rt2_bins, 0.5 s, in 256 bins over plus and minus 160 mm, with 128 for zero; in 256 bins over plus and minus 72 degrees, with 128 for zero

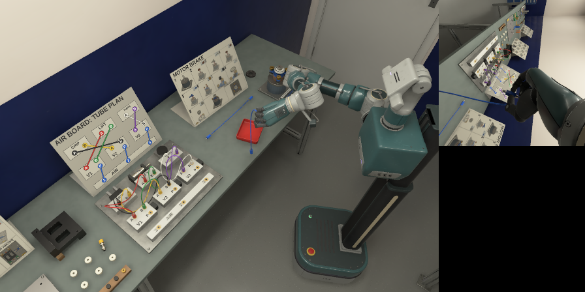R 527 -7 1163, 65 -42 -63, 55 84 0, 2, tips 18 34 106, 18 57 108, 7 45 63, -10 43 56, -22 42 51. Base. Camera 543 871 2100, 9 -61 -79, -99 -15 0

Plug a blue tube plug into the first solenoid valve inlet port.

0 128 128 128 128 128 128 254 128 128 128 128 128 128 128 128 128 128 128 128 128 128 128 128 128 128
